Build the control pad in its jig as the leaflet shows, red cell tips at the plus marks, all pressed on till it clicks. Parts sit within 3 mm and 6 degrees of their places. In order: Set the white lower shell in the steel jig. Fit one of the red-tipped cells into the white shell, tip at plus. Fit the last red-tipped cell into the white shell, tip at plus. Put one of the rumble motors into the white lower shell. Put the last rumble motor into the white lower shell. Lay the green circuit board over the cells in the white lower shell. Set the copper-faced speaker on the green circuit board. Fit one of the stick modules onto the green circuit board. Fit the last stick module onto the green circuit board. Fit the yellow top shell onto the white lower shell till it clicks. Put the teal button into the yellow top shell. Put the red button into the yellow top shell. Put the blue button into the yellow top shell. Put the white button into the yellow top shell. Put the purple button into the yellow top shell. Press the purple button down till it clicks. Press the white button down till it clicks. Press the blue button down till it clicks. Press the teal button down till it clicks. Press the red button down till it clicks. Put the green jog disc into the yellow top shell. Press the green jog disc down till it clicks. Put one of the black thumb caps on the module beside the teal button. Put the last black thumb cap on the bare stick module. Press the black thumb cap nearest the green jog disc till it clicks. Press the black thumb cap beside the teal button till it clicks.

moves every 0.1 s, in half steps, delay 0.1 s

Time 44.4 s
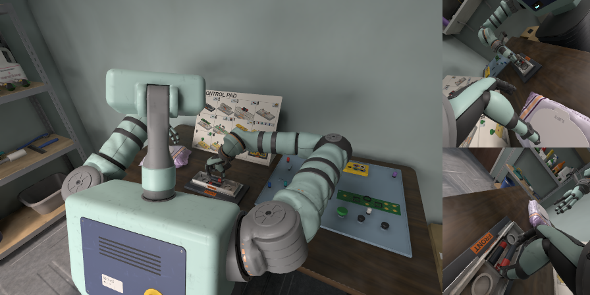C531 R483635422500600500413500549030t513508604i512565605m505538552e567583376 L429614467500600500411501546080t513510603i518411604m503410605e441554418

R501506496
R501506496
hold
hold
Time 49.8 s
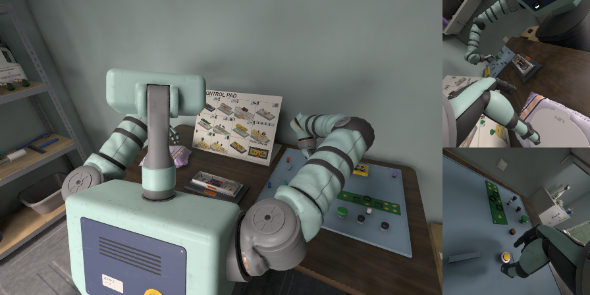C531 R574636413500600500518500402025t513513604i513566605m505537562e572567368 L429614467500600500411501546080t513510603i518411604m503410605e441554418

R498516498t500505500
R498516498t500504500i500495500
R498512498t500504500i500496500
R498504498t500504500i500496500
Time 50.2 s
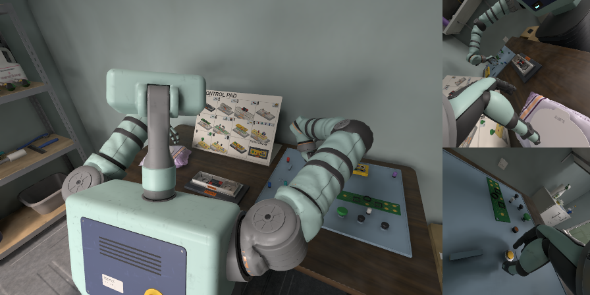C531 R574640413500600500518500402018t513518604i513561605m505537562e572570368 L429614467500600500411500546080t513510603i518411604m503410605e441554418

R498500498t500504500i500495500
Rt500504500
Rt500504500i500495500
Rt500504500i500495500
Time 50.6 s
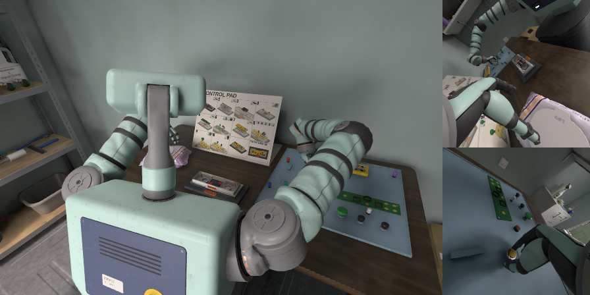C531 R574641413500600500518500402011t513522604i513556605m505536562e572570368 L429614467500600500411501546080t513510603i518411604m503410605e441554418

Rt500502499i500497499
Rt500508497i501491497m500500498
Rt501514496i502486495m500500497
Rt501516495i502486495
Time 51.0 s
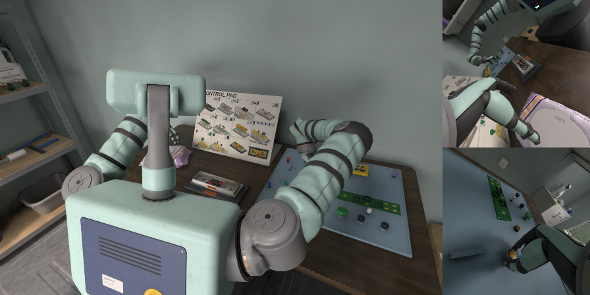C531 R574641413500600500518500402009t513523604i513554605m505537562e572570368 L429614467500600500411500546080t513510603i518411604m503410605e441554418

R500494498i502485495m500500497
R498482498
R492470497500498500500i503485495m500500497
R466460497
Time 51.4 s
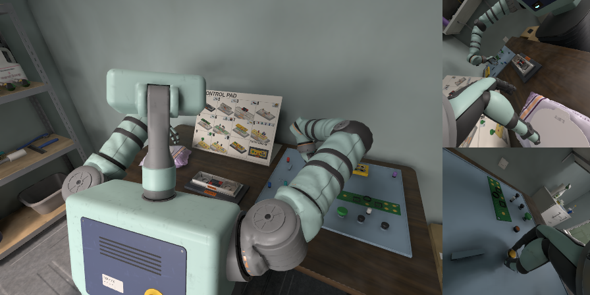C531 R574640413500600500517500402008t513524604i513553605m505537558e572570368 L429614467500600500411500546080t513510603i518411604m503410605e441554418

R434458496498496500500
R407470498498494500500m500500498
R391482498500494500500
R383488497498494500500
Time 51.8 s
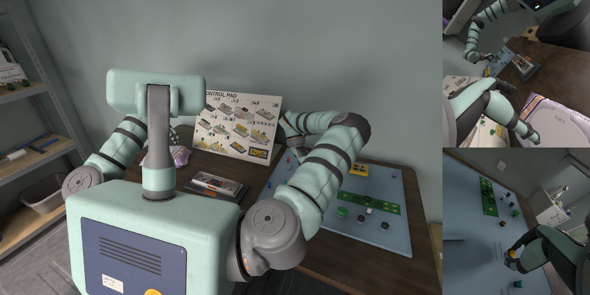C531 R561633413500600500521500402008t513525604i514553605m505537556e569565369 L429614467500600500411500546080t513510603i518411604m503410605e441554418

R381492498498492502500m500500498
R381492498500492502500
R381492496500494502500
R381492496498494502500
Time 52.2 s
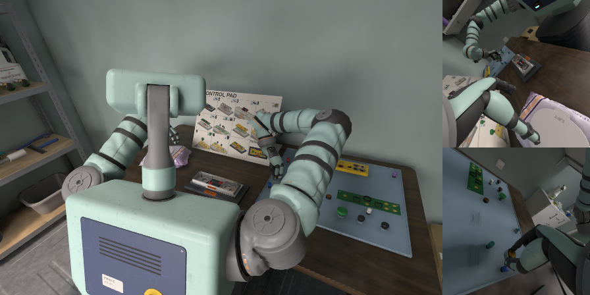C531 R536631413501600499526499404008t513525604i514553605m505537554e561565376 L429614467500600500411500546080t513510603i518411604m503410605e441554418

R381492498498492502500t502515496m500501499
R383494499500492502500
R387496497500494502500
R404508496500496502500
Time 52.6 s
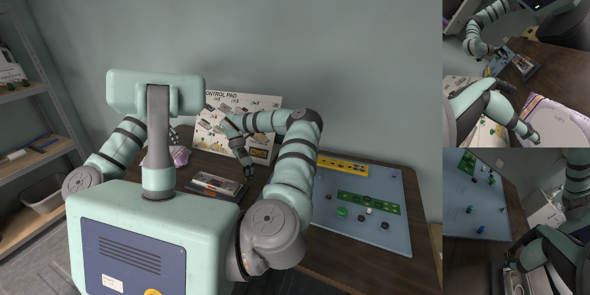C531 R510630413501600498532498405008t513525604i514553605m505538553e547567385 L429614467500600500411501546080t513510603i518411604m503410605e441554418

R424522497500496500500
R458528498
R486528498
R500516498
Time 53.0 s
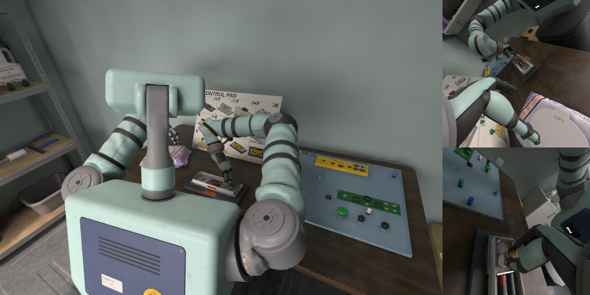C531 R494634413502600498535497406008t513525604i514553605m505538552e536572390 L429614467500600500411501546080t513510603i518411604m503410605e441554418

R503504496500500502500
hold
hold
R500500498502500502500
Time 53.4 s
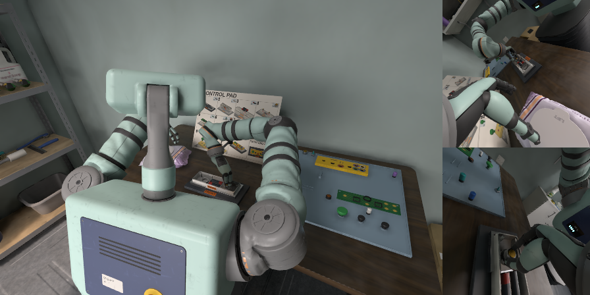C531 R493636412501600497535497406008t513525604i514553605m505538552e536573391 L429614467500600500411501546080t513510603i518411604m503410605e441554418

R500502498503500505500
R501504496
R501504496
Rt503515495
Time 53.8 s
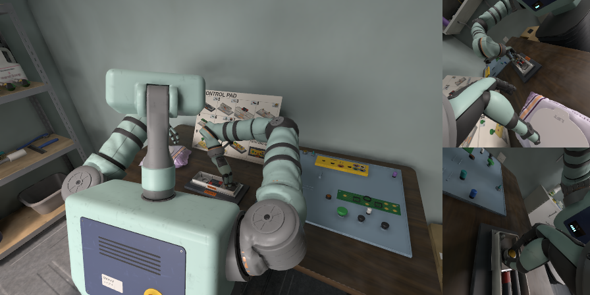C531 R493637413499600499535499406008t513525604i514553605m505538552e537574391 L429614467500600500411501546080t513510603i518411604m503410605e441554418

hold
hold
R500498498t500508498i500492498
R500500498t499500500i500499500
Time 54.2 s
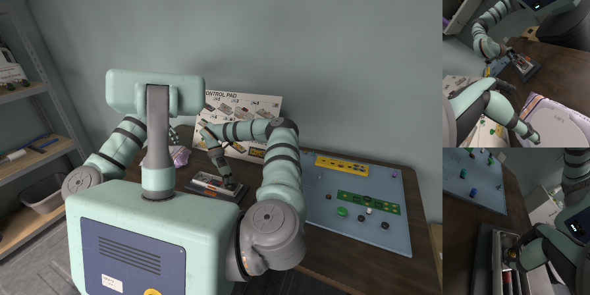C531 R493638413499600499535499406008t515525604i514553605m505538552e537575391 L429614467500600500411501546080t513510603i518411604m503410605e441554418

Rt499499500i500501500
R501496496t499498500i501501500
R501488496t500498500i501502500
R501482496
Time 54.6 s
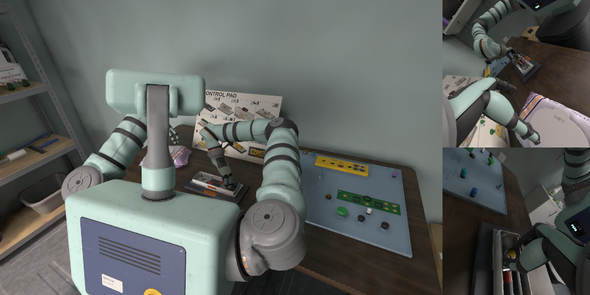C531 R493638413499600499535499406011t514523604i514555606m505538552e537575391 L429614467500600500411501546080t513510603i518411604m503410605e441554418

R501478496t500499500m500500501
R500478498i499501500m500499504
R500486498t499499500m500498506
Rm500499506
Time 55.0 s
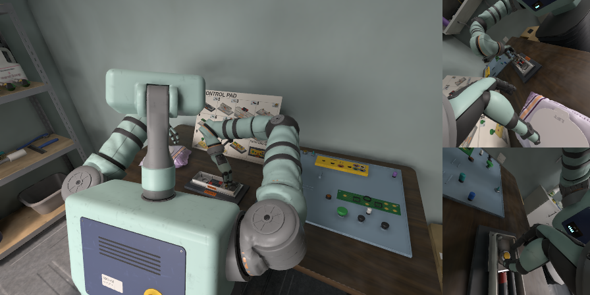C531 R493634413499600499535499406013t514521604i514557606m505537554e537572390 L429614467500600500411501546080t513510603i518411604m503410605e441554418

Ri499501500m500500505
Rm500500502
R501494496t500498500i500503500m500500502
R503480496t500492500i500508500m500500502
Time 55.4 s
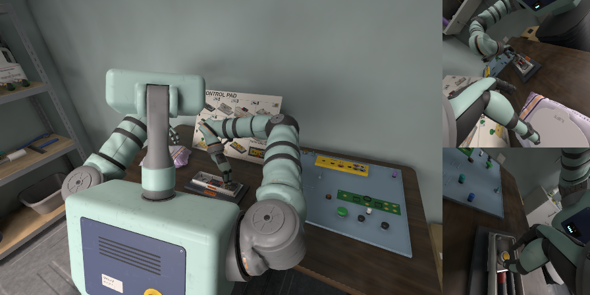C531 R493634413499600499535499406014t513521604i513558606m505536560e537572390 L429614467500600500411501546080t513510603i518411604m503410605e441554418

R510466501500494500500
R541466512500472500500
R577474524500450500500
R602486532500436498500
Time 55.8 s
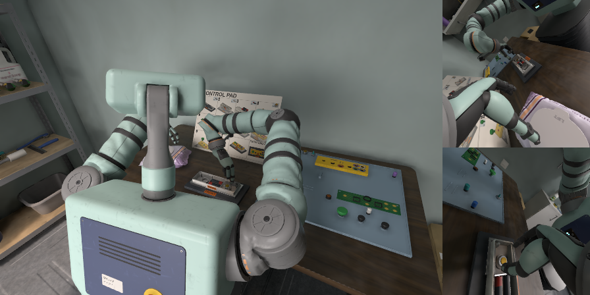C531 R497629414499600498543499410024t513514604i513565606m505536562e537566388 L429614467501600500411501546080t513510603i518411604m503410605e441554418

R616498536502428498500
R620502538502422500500
R619504542502422498500
R616504548502422498500
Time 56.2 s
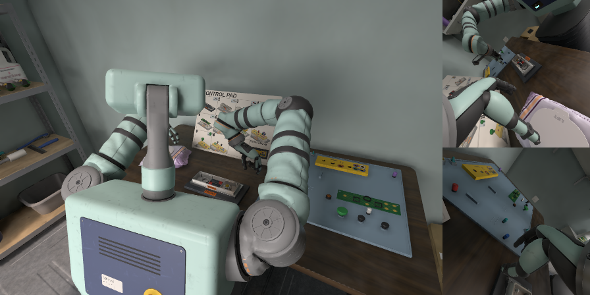C531 R521628422499600498583500444025t513513604i513566606m505536562e543556383 L429614467501600500411501546080t513510603i518411604m503410605e441554418

R612504551502422498500
R608504559502422498500
R606504564502422498500
R601504570502422500500
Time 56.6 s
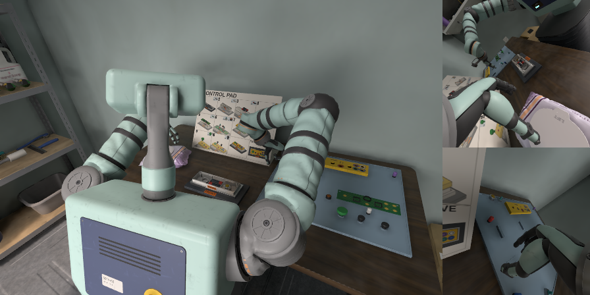C531 R545630434500600499600500499025t513513604i513566606m505536562e555555375 L429614467500600500411501546080t513510603i518411604m503410605e441554418

R598506575502420500500
R597504581504420501500
R593504583504422501500
R585508578504430501500
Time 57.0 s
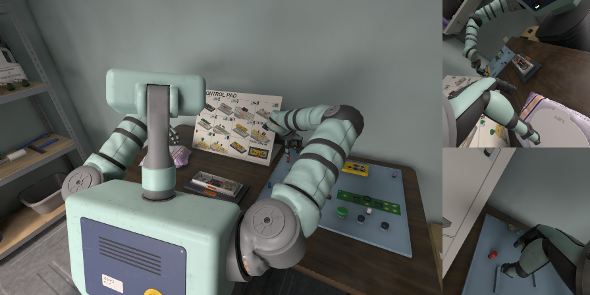C531 R567631451499600498584501555025t513513604i513566606m505536562e567562370 L429614467500600500411501546080t513510603i518411604m503410605e441554418

R575512566504438501500
R550518542504458499500
R525520520504480499500
R507512505
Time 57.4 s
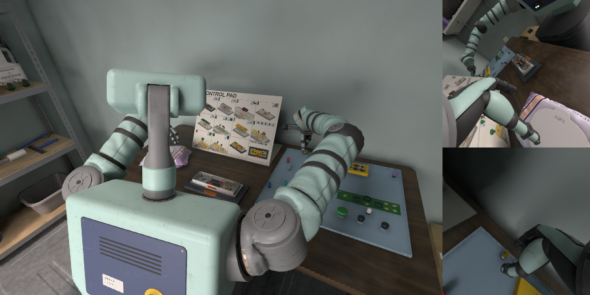C531 R582635465500600498552502585025t513513604i513566606m505536562e570574372 L429614467500600500411500546080t513510603i518411604m503410605e441554418

hold
R498498498
hold
hold
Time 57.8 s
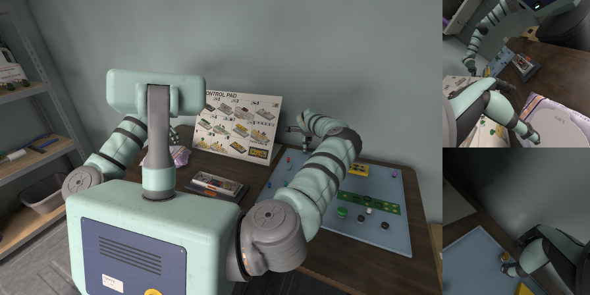C531 R583636467500600500550500587025t513513604i513566606m505536562e570576373 L429614467500600500411500546080t513510603i518411604m503410605e441554418

hold
hold
R497496495
hold
R497496495
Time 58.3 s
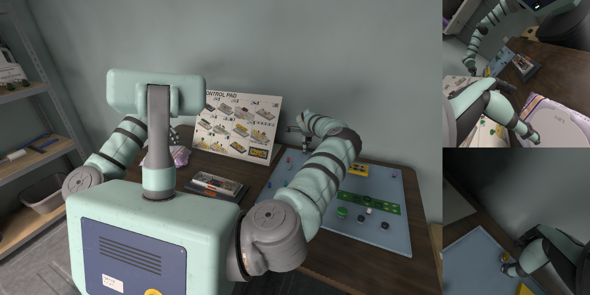C531 R583637467500600500550500587025t513513604i513566606m505536562e570576373 L429614467500600500411501546080t513510603i518411604m503410605e441554418

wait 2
R498502498t500503500i500497500
R496510497t500506500i500495500
R497516495i500495500
R499516496t500505500i500494500
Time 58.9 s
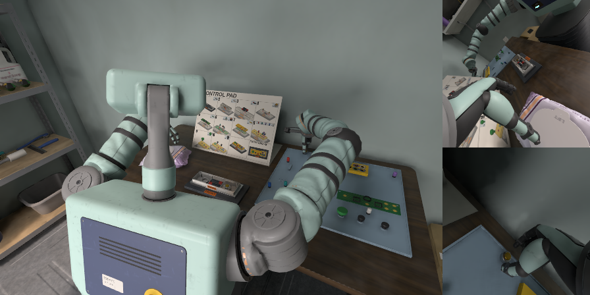C531 R583638467500600500550500587022t513515604i513563606m505536562e570577373 L429614467500600500411501546080t513510603i518411604m503410605e441554418

R498510498t500504500i500494500
R498504498t500504500i500494500
R499500496t500504500i500494500
Rt500504500i500494500
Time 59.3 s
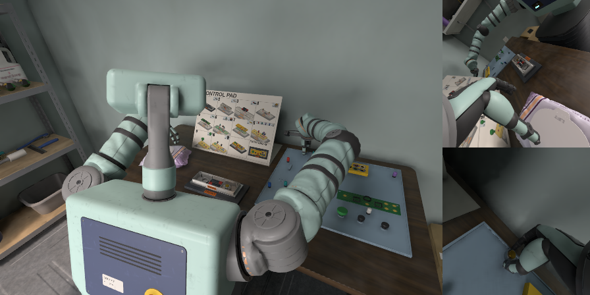C531 R583641467500600500550500587013t513521605i513556606m505536562e570579373 L429614467500600500411500546080t513510603i518411604m503410605e441554418

Rt500504500i500494500
Rt500503499i501494498
Rt500509497i501488496m500500498
Rt501515495i503483493m500500497
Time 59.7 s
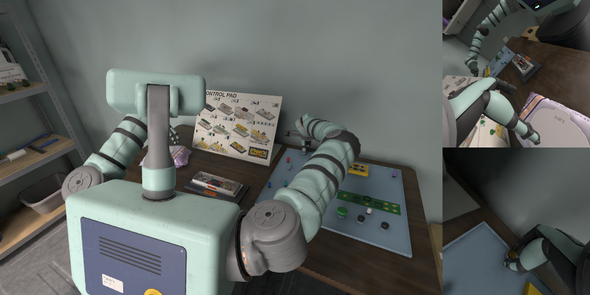C531 R583641467500600500550500587010t513523605i513554606m505536562e570579373 L429614467500600500411501546080t513510603i518411604m503410605e441554418

Ri503482493
Rm500500497
R497494495i502483494m500500497
R497482495t501514496
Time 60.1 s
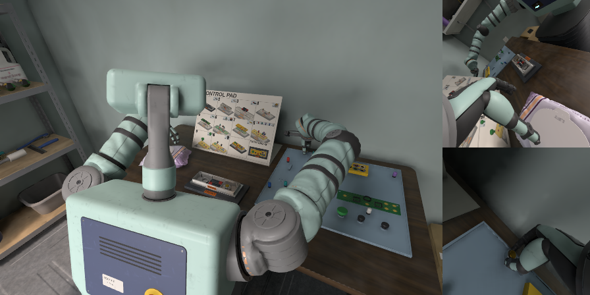C531 R583641467500600500550500587008t513524604i513553605m505536559e570579373 L429614467500600500411500546080t513510603i518411604m503410605e441554418

R493468493500498500500m500500497
R472460473502492500500
R445458451502486500500
R423468432500480500500m500500498
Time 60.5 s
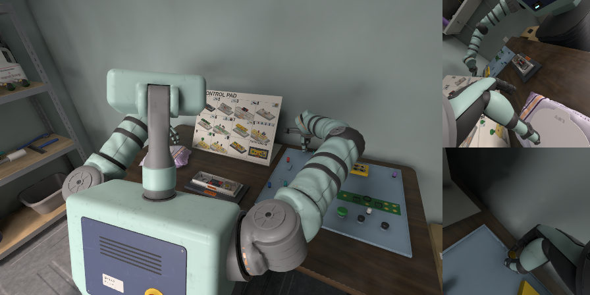C531 R581636464500600500548500588008t513523604i513552605m506536556e572574370 L429614467500600500411501546080t513510603i518411604m503410605e441554418

R411484422500476500500
R407492419500476500500
R405494421498476500500m500501499
R400494424498476502500
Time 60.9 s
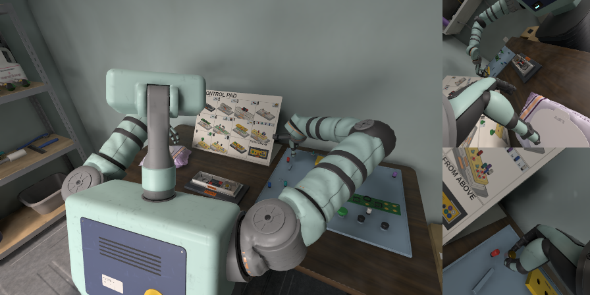C531 R563632449501600502533498594008t513523604i513552605m506536554e579566358 L429614467500600500411501546080t513510603i518411604m503410605e441554418

R396492428500474502500
R392492435500474502500
R387494445498474502500
R381494456498474502500
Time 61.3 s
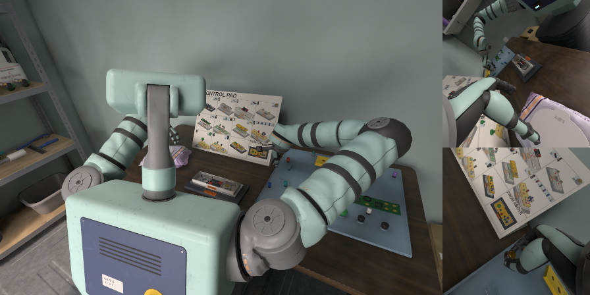C531 R541631434500600502515498599009t513523604i513552605m506537553e580562353 L429614467500600500411501546080t513510603i518411604m503410605e441554418

R380492464500474500500
R379492474500474500500
R377494484500474502500
R376494492500474502500
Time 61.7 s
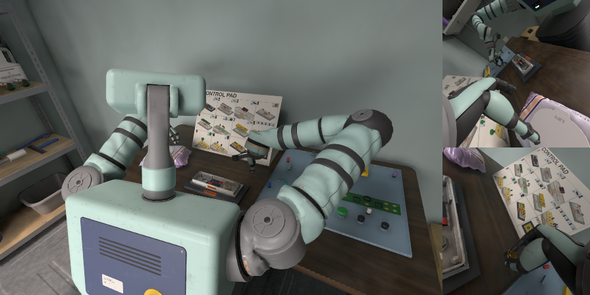C531 R515630426500600502496498600009t513523604i513552605m506537553e574560362 L429614467500600500411500546080t513510603i518411604m503410605e441554418

R377494496500474502500
R381494498502476502500
R385496499502478502500
R399508499502480502500
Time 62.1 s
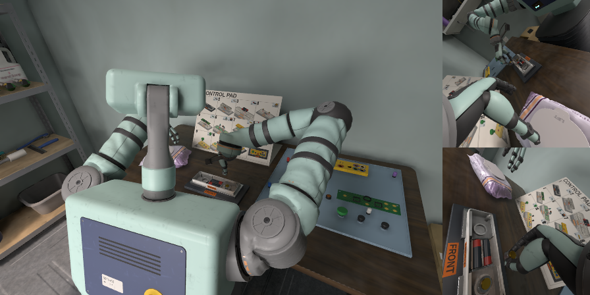C531 R488630425500600502477498597009t513523604i513552605m506537553e559559375 L429614467500600500411500546080t513510603i518411604m503410605e441554418

R419520500502484502500
R456526499500490502500
R486528498
R500518498
